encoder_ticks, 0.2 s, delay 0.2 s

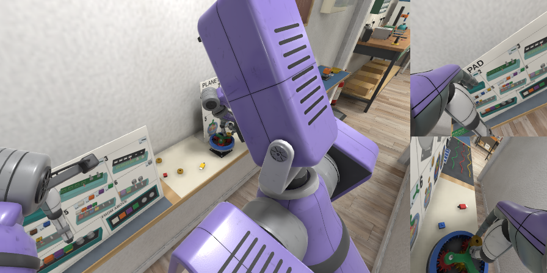R joints 133 57 -116 103 86 -112 162, 440 -364 977, 0 0 -100, -50 -87 0, 10, tips 15 29 124, 15 64 125, 7 45 62, -10 43 56. L joints 37 101 22 129 95 -81 43, 391 308 1173, 0 0 -100, -100 0 0, 96, tips 15 12 123, 21 -106 124, 4 -106 125, -13 -107 122. Torso joints 428. Base. Camera 33 302 1544, 50 -62 -61, -76 -65 3
3563,2691,730,3218,3027,772,3895,10,15,29,124,15,64,125,7,45,62,-10,43,56,2472,3200,2302,3516,3133,1131,2539,96,15,12,123,21,-106,124,4,-106,125,-13,-107,122,428,0,0,2048

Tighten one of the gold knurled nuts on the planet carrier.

3570,2707,727,3257,2987,783,3844,10,15,28,124,15,64,125,7,45,62,-10,43,55,2474,3200,2303,3516,3134,1130,2540,96,15,12,123,21,-106,124,4,-106,125,-13,-107,122,428,0,0,2048
